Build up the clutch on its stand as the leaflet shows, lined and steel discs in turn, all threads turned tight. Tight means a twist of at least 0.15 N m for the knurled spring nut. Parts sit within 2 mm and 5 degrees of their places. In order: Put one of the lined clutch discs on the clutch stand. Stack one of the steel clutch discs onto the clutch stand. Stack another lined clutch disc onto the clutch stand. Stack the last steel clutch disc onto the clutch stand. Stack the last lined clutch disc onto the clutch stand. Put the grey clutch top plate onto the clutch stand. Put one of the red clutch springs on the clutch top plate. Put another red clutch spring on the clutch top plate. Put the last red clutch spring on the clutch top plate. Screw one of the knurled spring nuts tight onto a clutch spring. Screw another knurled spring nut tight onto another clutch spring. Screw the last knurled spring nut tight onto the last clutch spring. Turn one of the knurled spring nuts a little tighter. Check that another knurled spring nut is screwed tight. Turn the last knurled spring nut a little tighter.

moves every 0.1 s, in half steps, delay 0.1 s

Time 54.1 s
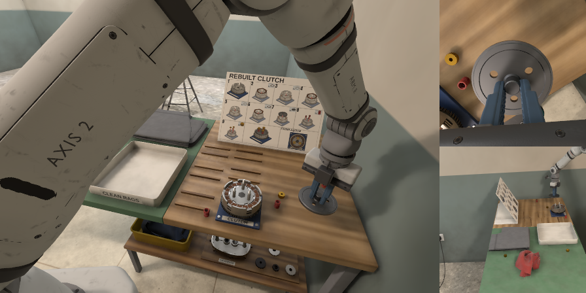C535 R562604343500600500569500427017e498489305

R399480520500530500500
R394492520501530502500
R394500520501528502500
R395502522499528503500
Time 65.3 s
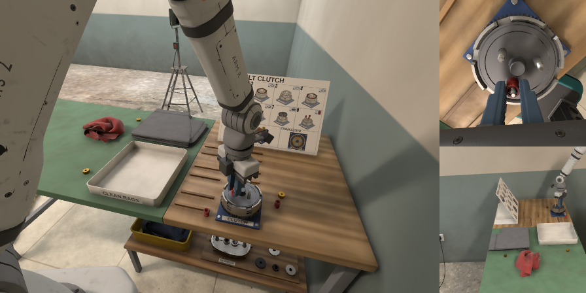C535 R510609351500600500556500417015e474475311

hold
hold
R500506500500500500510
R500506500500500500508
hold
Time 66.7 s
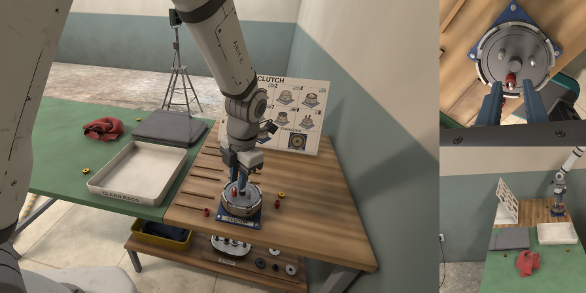C535 R512601351500600500558500418023e471472307

R600498511500486500500
R597510510499486498500
R582530507499488498500
R565550505500490500500
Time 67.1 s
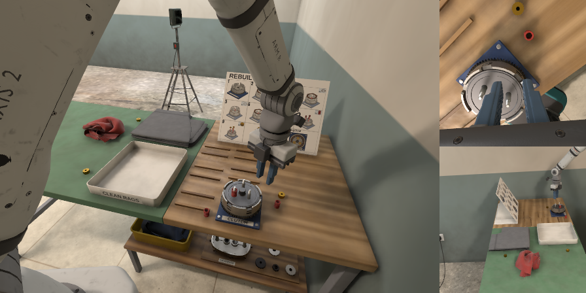C535 R532599353500600500565500424023e481478308

R546570504500490500500
R530580504499488498500
R513568502
R504546500502496499500
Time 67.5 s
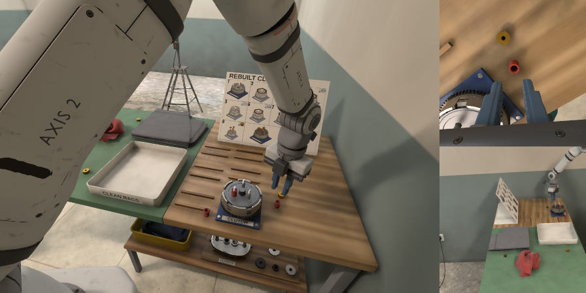C535 R543612354500600499571500430023e492488313

R500524500
hold
hold
hold
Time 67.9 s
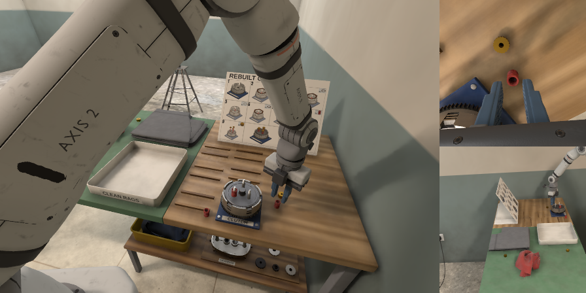C535 R543618354500600500573500431023e494492315

R503518501500500500509
R504534503
R501540502
R500530500
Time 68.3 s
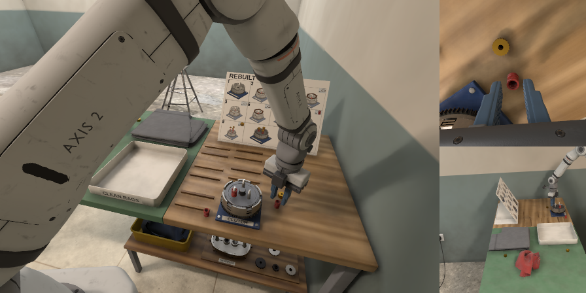C535 R544622355500600500573500431029e496494316

R500518500
hold
R500502500
hold
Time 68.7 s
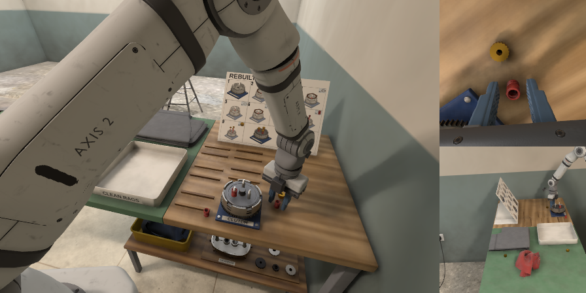C535 R544625355500600500573500431032e497496317

R500502500500500500468
R500502500
hold
hold
hold
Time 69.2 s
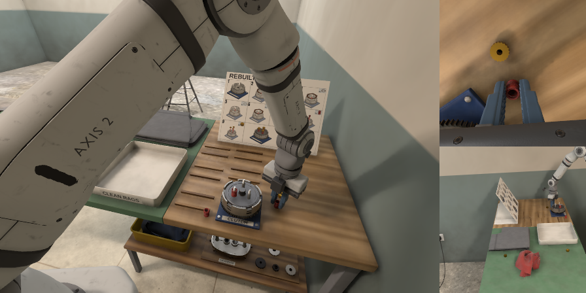C535 R544625355500600500573500431016e497496317

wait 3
R500486500500498500500
R500466500
R496440500500494500500
R491422500500488500500
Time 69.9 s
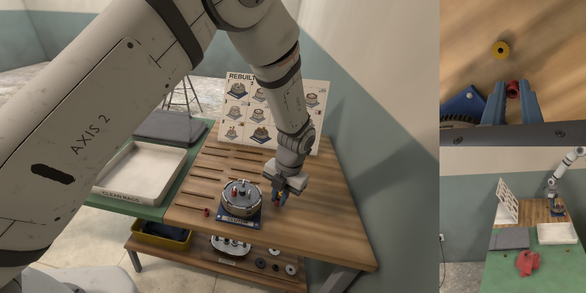C535 R544622355500600500573500432015e496494316

R483414503500486500500
R474420503498488501500
R465436503498490501500
R457454505500490500500
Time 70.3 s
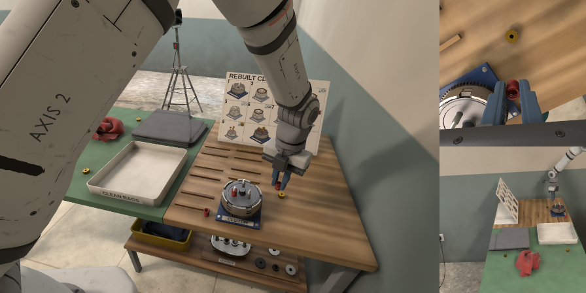C535 R540604355500600500579500438015e488484311

R447476507500490500500
R436490508500490500500
R428502510500490500500
R426506511500490500500
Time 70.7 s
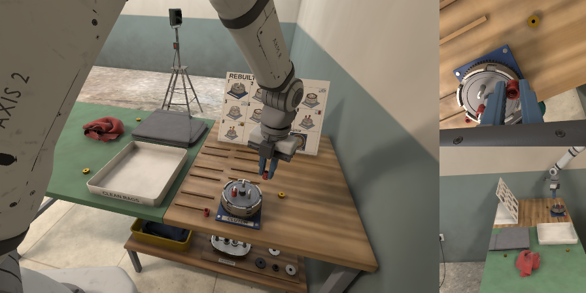C535 R529598357500600500583500445015e479477309

R445510508
R468512504501496502500
R487512501
R496506500
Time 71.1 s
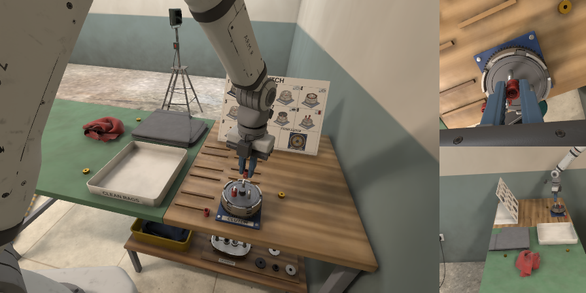C535 R517599358500600500586500449015e473475310

hold
hold
R500516500
R500530500
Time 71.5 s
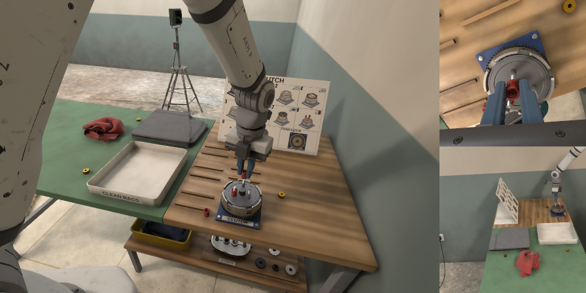C535 R517599358500600500586500449015e473475310

R500538500
R500536500
R499534498
R499528498
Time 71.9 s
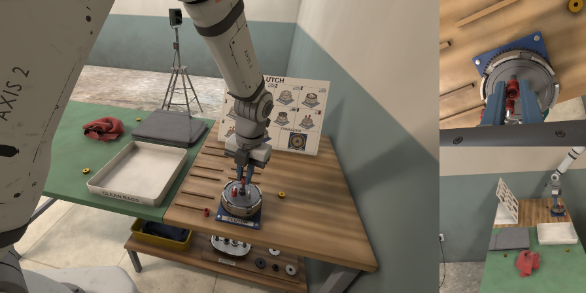C535 R517606358500600500586500449015e476478313

R499516498
R499508498
hold
hold
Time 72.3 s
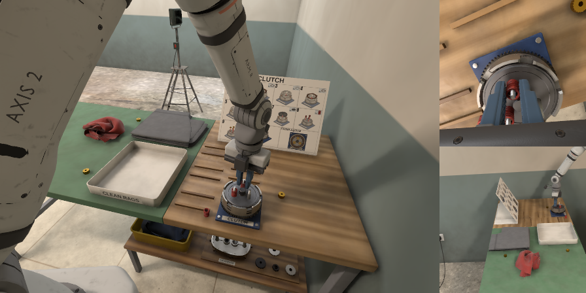C535 R517610358500600501586500449015e477480315

R499502498498500501510
R499502498498500501508
hold
hold
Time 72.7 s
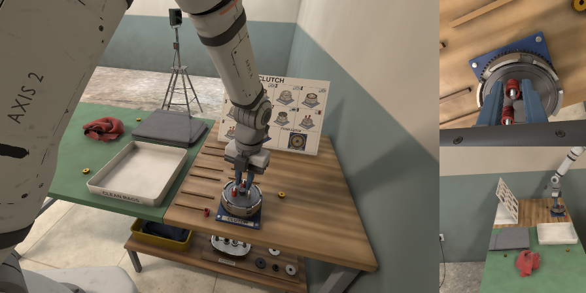C535 R517610358500600500586500449025e478480315

hold
hold
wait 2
R500484500
R498466501500502500500
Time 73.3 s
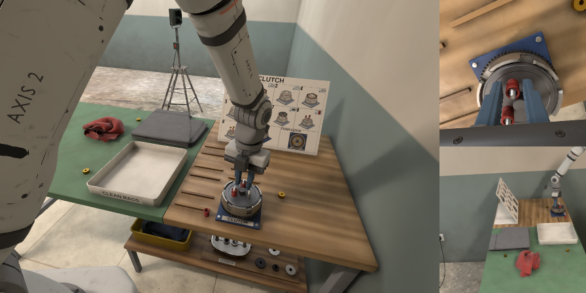C535 R517609358500600500586500449023e478480315

R491456496500510500500
R483456491500520500500
R465466483500526500500
R447480475500532500500
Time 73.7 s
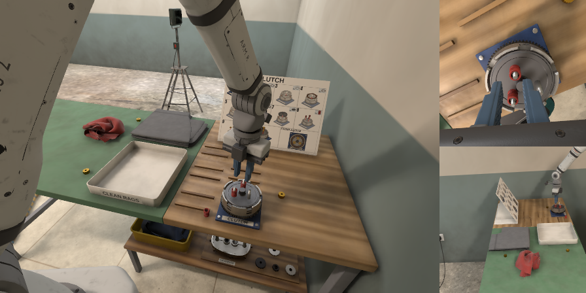C535 R514600357500600500581500441023e473475310

R438492471500534500500
R438500471500534500500
R438512471500534500500
R441526473501534502500
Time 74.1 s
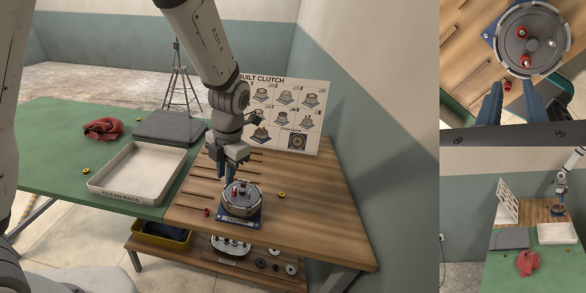C535 R501598351500600500563500423023e465469305

R453542478501532502500
R465556483500534500500
R478566489500534500500
R485568494500530500500
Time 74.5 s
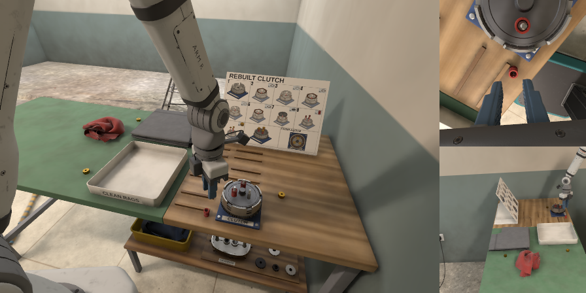C535 R492608346501600500542500409023e463469307

R494556497501522502500
R497538499501512502500
R499520498500506500500
hold
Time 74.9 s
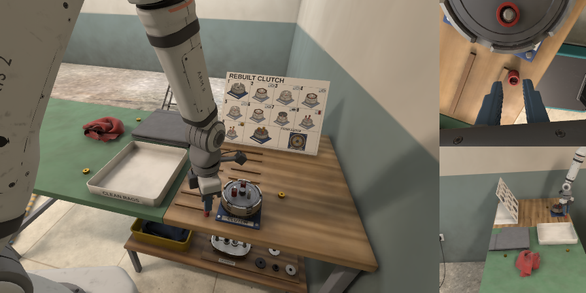C535 R491618346500600500529500404023e468475314

R500502500
hold
R500504500500500500509
R499518498
R498532497
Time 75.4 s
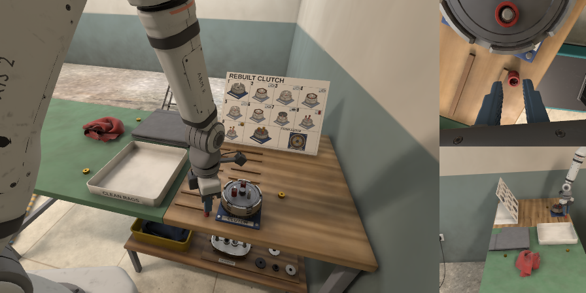C535 R491618346500600500528500404023e468475315

R501534497
R500530500
R500518500
hold
